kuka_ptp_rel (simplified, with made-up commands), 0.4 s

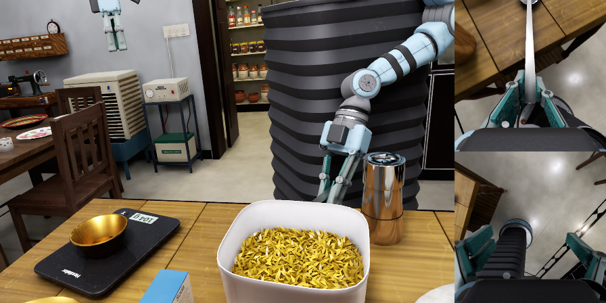R joints 68 0 46 0 -114 0, 552 -212 307, 0 0 -100, 0 -100 0, 120. L joints -40 -2 108 -26 -41 44, 194 267 -1, 47 27 -84, 50 -86 0, 16. Torso joints 502. Camera 514 815 341, -21 -92 -35, -96 26 -11

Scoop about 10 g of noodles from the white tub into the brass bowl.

R: PTP_REL {A1 0.14, A2 -0.04, A3 -0.35, A4 -0.03, A5 0.19, A6 0.02}
L: PTP_REL {A1 3.61, A2 7.08, A3 16.29, A4 12.56, A5 -20.90, A6 -6.77}
L: GRIP(0.2)
